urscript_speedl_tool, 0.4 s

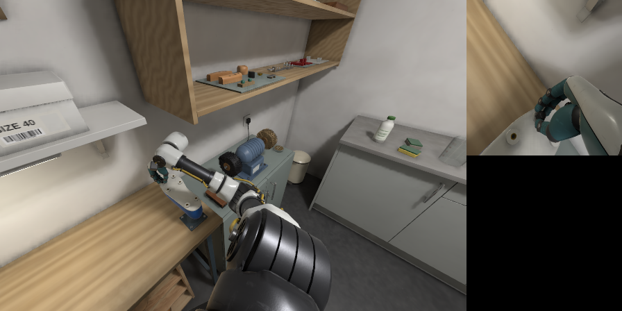R -307 510 507, 0 100 0, -95 0 31, 10, tips 13 33 124, 25 57 126, 6 59 126, -10 40 63, -21 39 57. Base. Camera 1535, 0 60 80, 100 0 0

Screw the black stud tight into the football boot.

speedl(in_tool([-0.001, 0.002, 0.001, -0.01, 0.01, 1.94]), a=5)
rq_move(255)
set_thumb([0.000, 0.000, 0.000])
set_index([0.000, 0.000, 0.000])
set_middle([0.000, 0.000, 0.000])
set_ring([0.000, 0.000, -0.009])
set_little([-0.001, 0.001, -0.006])
set_base([0.000, 0.000, 0.000])
